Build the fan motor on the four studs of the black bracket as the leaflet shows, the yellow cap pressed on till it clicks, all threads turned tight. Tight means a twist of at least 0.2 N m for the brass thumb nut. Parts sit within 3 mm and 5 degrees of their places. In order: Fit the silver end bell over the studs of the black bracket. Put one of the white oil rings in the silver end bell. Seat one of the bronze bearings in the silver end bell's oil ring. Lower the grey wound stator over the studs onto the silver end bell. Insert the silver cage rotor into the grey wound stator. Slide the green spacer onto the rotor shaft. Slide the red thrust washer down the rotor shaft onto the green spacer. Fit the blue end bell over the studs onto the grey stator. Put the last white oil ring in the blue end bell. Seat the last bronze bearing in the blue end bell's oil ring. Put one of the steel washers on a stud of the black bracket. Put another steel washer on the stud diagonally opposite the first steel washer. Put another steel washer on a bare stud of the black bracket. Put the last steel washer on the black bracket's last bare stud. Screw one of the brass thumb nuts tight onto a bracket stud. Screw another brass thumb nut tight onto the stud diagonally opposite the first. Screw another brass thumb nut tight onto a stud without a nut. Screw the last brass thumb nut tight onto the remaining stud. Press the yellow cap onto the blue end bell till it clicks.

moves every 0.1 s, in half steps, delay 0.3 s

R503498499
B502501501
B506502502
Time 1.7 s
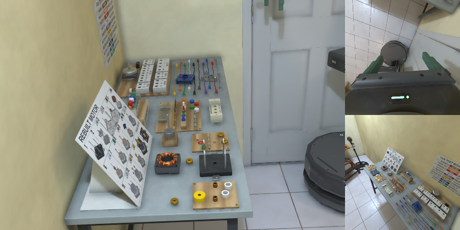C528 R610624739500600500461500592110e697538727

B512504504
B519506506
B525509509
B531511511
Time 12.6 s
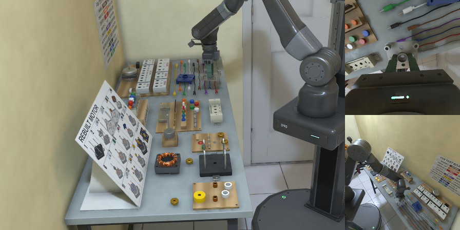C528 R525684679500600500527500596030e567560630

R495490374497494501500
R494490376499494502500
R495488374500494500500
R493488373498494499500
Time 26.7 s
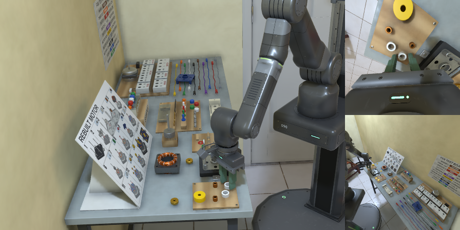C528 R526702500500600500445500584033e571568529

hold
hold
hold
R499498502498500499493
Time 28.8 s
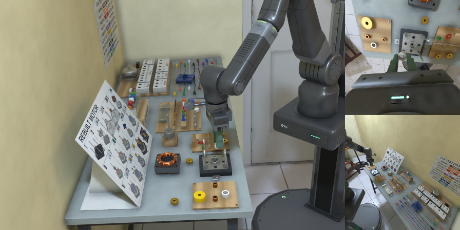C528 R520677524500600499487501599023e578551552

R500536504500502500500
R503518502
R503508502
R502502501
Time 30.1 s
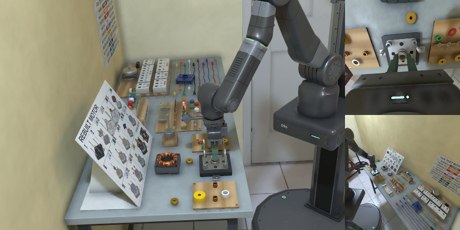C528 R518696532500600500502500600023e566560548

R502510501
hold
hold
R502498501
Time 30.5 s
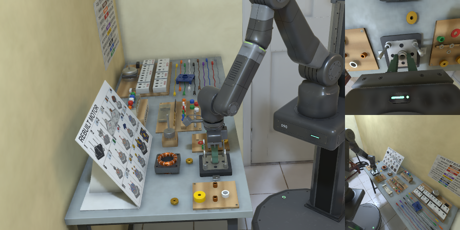C528 R518699532500600500502500600023e565561546

hold
hold
hold
R502498501500500500510
R502498501500500500504
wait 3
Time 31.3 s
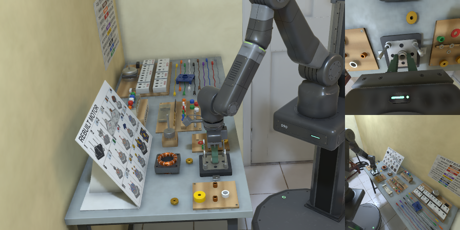C528 R518699532500600500502500600023e565561547

hold
hold
hold
hold
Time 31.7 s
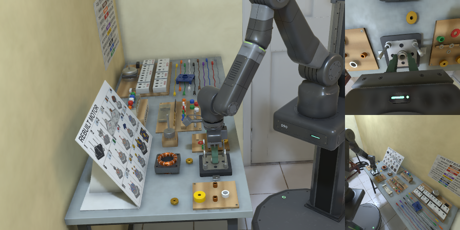C528 R518699532500600500502500600027e565561547

R502480501
R502460501
R502446501
R503438499499500502496
R502436497
R502442489
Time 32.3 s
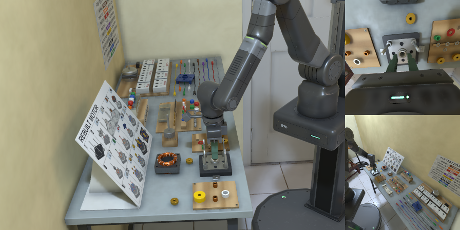C528 R518693532500600500502500600027e567559548

R498464460
R495490430
R495518414
R495540414
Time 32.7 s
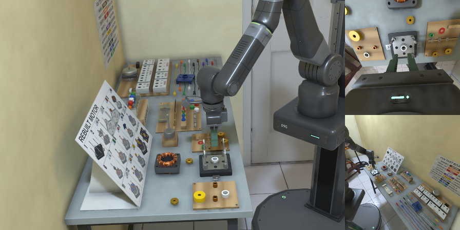C528 R518680530500600499502501600023e575552553

R495558425500500500500
R496564440
R497550457
R499530474
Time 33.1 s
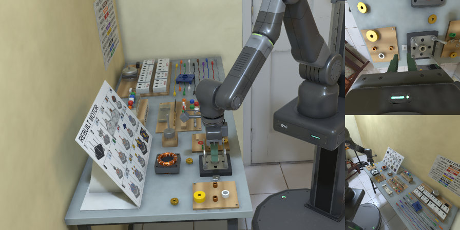C528 R516686511500600500502500600023e573558543

R500514488
R500506496
hold
hold
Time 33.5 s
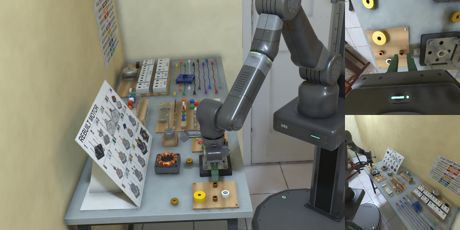C528 R516696503500600500502500600023e568567534

hold
R502512501
R502524501
R500524500
R502516501
R502508501
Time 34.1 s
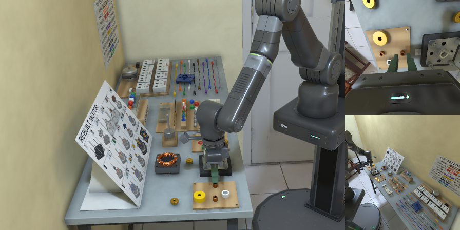C528 R516697502500600500502500600023e568568533

hold
hold
R501498503500500500485
hold
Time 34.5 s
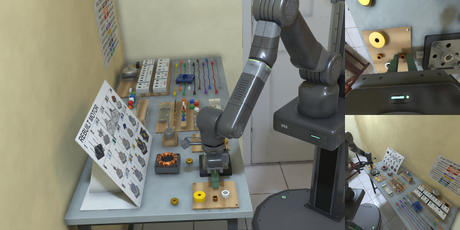C528 R516702502500600500502500600023e566570531

hold
hold
hold
hold
hold
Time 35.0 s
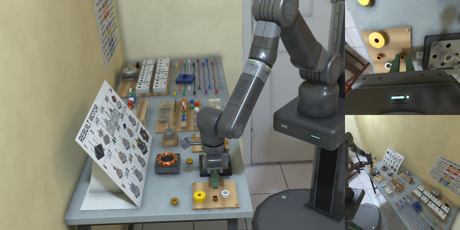C528 R516702502500600500502500600014e566570531

hold
R501476503
R502452508
R504434528
R506428550
R506422561
R506424569
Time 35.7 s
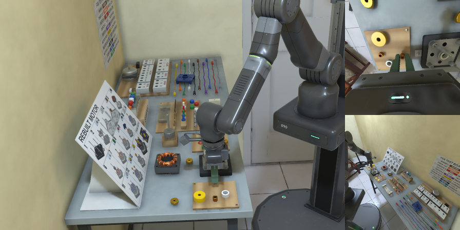C528 R516697503500600500502500600014e568567533

R508450581
R509486588
R505534570
R504568544
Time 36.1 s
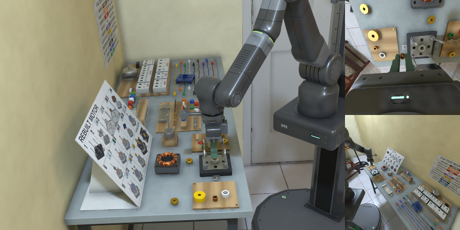C528 R517680515500600499502501600014e575555546

R503564523
R503540511
R503520506
R502510504
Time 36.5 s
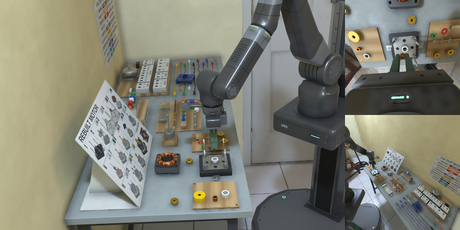C528 R518686530500600500502500600014e572555551

hold
R502502501
R502500501
hold
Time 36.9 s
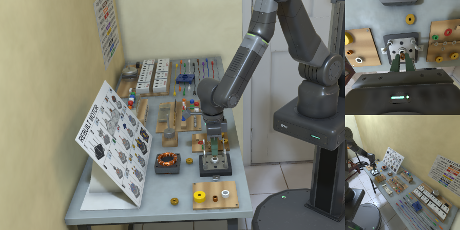C528 R518692532500600500502500600014e568558549

hold
R502510501
R502522501
R503522499
R503518499
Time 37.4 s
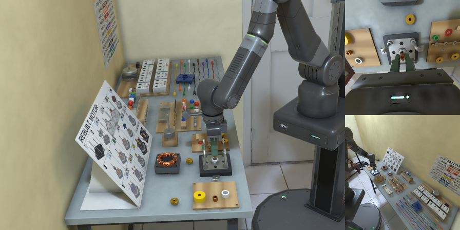C528 R518693532500600500502500600014e568558549

R502516501
R502516501
R502512501
hold
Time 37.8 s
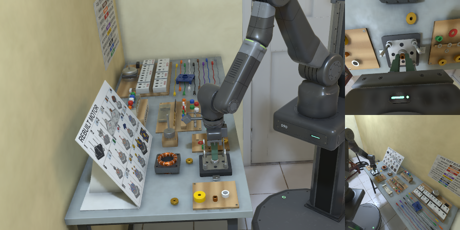C528 R518697532500600500502500600014e566560547

hold
R500500500
hold
hold
hold
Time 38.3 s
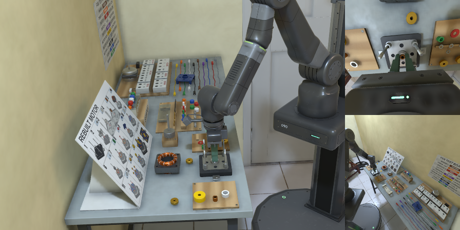C528 R518698532500600500502500600014e565561547

R502498501
hold
hold
hold
hold
R502498501500500500510
R502498501500500500503
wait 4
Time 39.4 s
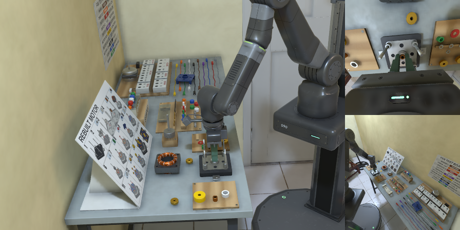C528 R518698532500600500502500600014e565561547

hold
hold
R502496501
R503492502
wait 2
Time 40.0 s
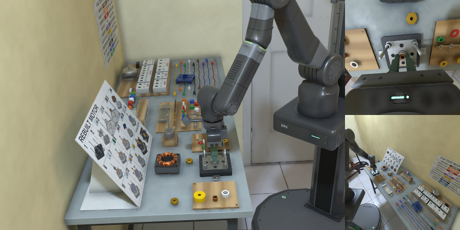C528 R518698532500600500502500600017e565561547

R502498501
hold
R502498501500500500493
R500494500
R500490500
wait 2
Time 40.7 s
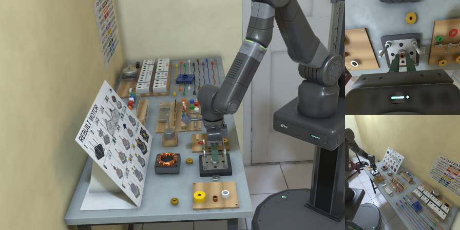C528 R518697532500600500502500600017e566560547

hold
hold
hold
R502504501
R502508501
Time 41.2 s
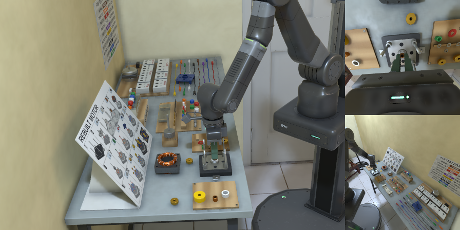C528 R518696532500600500502500600010e566560548

R503510499
R503510499
hold
R502506501
hold
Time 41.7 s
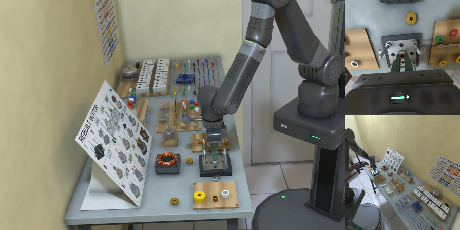C528 R518698532500600500502500600010e565561547

hold
R502498501
R502492501500500500511
R502490501
R502494501
hold
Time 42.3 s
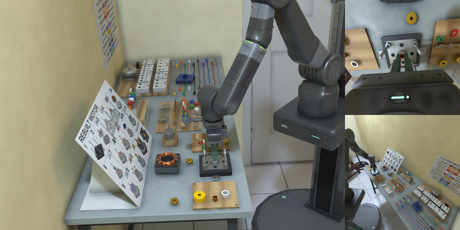C528 R518698532500600500502500600010e565561547

hold
hold
R502478501
R502458501
R502446501
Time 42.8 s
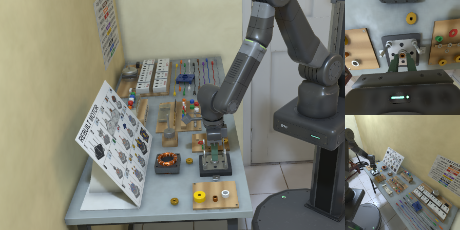C528 R518697532500600500502500600021e566560547

R502442501
R500440500
R493444500500500500540
R464464502500502500540
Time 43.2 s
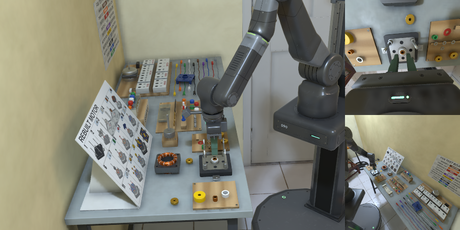C528 R518689532500600500502500600021e570556550

R434486506500502500540
R415500506500502500540
R409506505500504500540
R409512505500504500540
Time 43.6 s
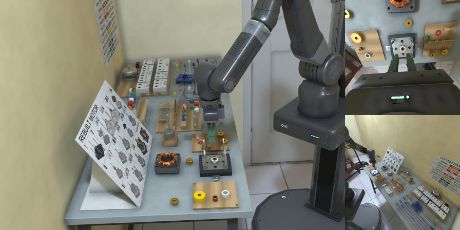C528 R514678532500600500503500600021e574552555

R413520507499504502537
R420530506
R430534505502502501500
R450528503
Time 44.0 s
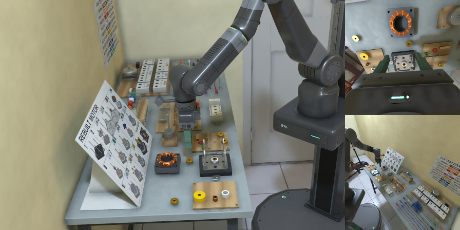C528 R494679533501600500505500600084e561560554

R469518501499502502500
R486508501
R496502500
hold
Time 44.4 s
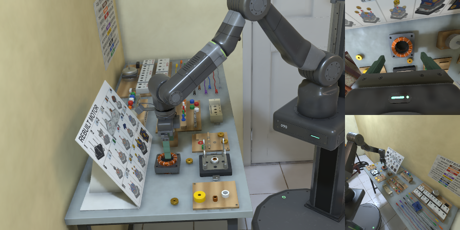C528 R479686534501600500507499600101e550571552

hold
hold
hold
R503516502
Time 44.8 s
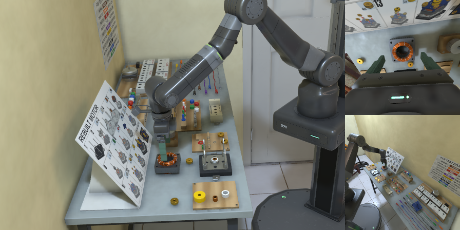C528 R476688534500600500507500600101e548573552

R503532502
R503538502
R504536500
R504534500
R502534501
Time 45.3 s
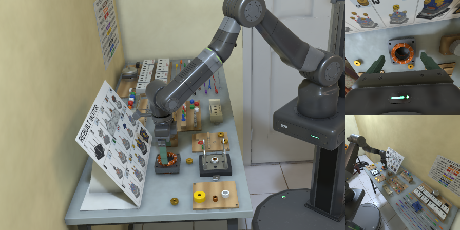C528 R476693534500600500507500600101e547575551

R502530501
R503524499
R503514499
hold
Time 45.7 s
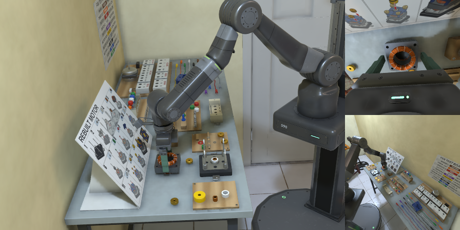C528 R476701534500600500507500600101e544579550

hold
R502496501500500500474
hold
hold
hold
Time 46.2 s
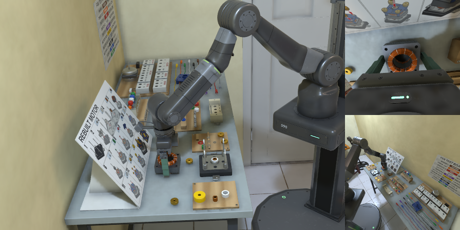C528 R476703534500600500507500600101e542581549

hold
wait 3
R503478499
R504458500
R514438499
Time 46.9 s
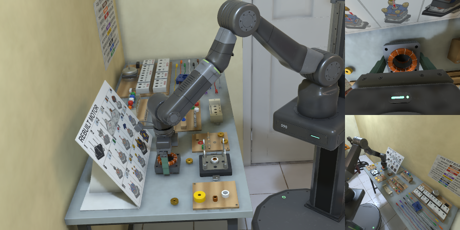C528 R476703534500600500507500600086e542581549

R529426498500498500500
R541420496
R556420496500498500500
R568428495
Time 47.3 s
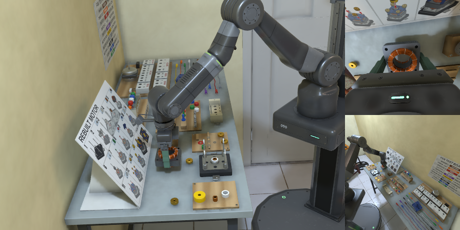C528 R478695534500600500507500600086e546576551

R576438496500498500500
R586458495500496500500
R591476495500496500500
R589488494
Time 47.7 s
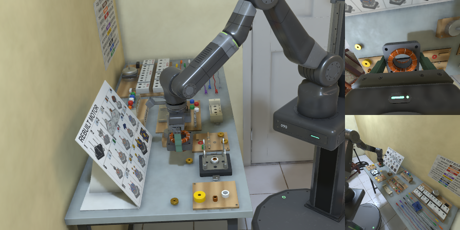C528 R491679533500600500506500600086e558563553

R584492496500498500500
R561496499
R536498498500498500500
R517498498
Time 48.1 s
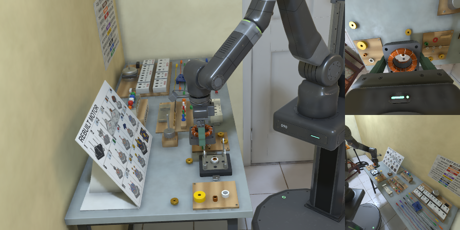C528 R510676532500600500504500600086e572553555

R509496501
hold
hold
hold
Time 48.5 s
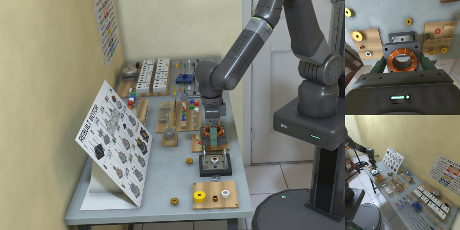C528 R517676532500600500502500600086e577550556

R502508501
R502520501
R502522501
R502516501
R503510499
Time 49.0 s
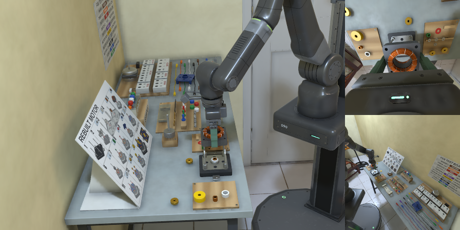C528 R518679532500600500502500600086e576551555

R503506499
hold
hold
hold
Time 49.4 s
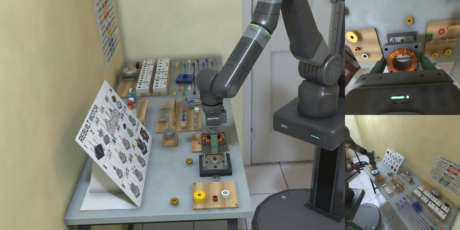C528 R518683532500600500502500600086e574553553

R502514501
R502534501
R502544501
R502542501
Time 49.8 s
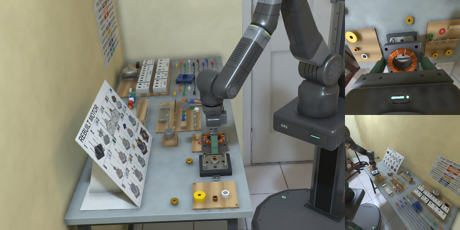C528 R518684532500600500502500600086e573553553

R503530502
R503516502
R502504501
hold
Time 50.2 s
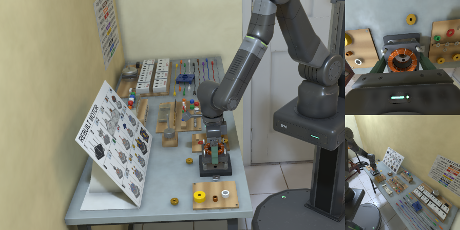C528 R518695532500600500502500600086e568559548

R502496501
hold
hold
hold
R502500501500500500510
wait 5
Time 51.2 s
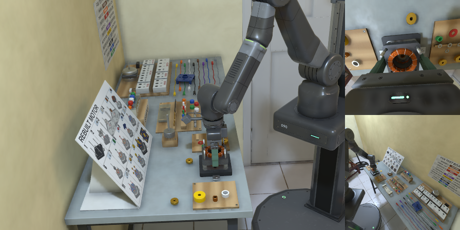C528 R518697532500600500502500600086e566560547

hold
hold
R502478501
R502458501
R502446501
